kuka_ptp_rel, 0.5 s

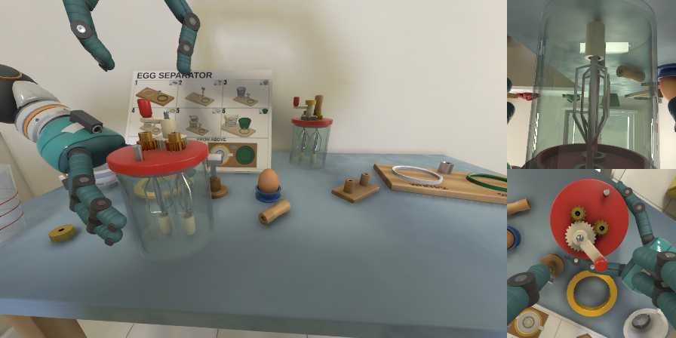R joints 133 21 -87 61 125 -96 -47, 464 94 240, -18 -3 -98, -40 91 5, 68, tips 0 -43 145, 12 41 147, -12 42 147. L joints 70 69 -60 101 -43 59 6, 426 97 76, -26 -82 -52, 95 -30 0, 126, tips 0 74 145, 12 -72 147, -12 -73 146. Torso joints 427. Base. Head -6 22. Camera 194 -10 198, 92 -10 -38, -11 -99 0

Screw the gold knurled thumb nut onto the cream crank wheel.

R: PTP_REL {A1 -11.47, A2 11.51, A3 1.35, A4 0.77, A5 20.43, A6 -1.42, A7 33.96}
R: GRIP(126.1)
R: SET_thumb({thumb_x 0.0, thumb_y -20.5, thumb_z 0.1})
R: SET_index({index_x 0.0, index_y 20.5, index_z 0.5})
R: SET_middle({middle_x 0.0, middle_y 20.5, middle_z 0.5})
L: PTP_REL {A1 2.11, A2 6.61, A3 3.42, A4 -4.73, A5 4.26, A6 10.64, A7 -2.14}
L: GRIP(117.4)
L: SET_thumb({thumb_x 0.0, thumb_y -8.8, thumb_z -0.2})
L: SET_index({index_x 0.0, index_y 7.8, index_z 0.0})
L: SET_middle({middle_x 0.0, middle_y 8.9, middle_z -0.1})
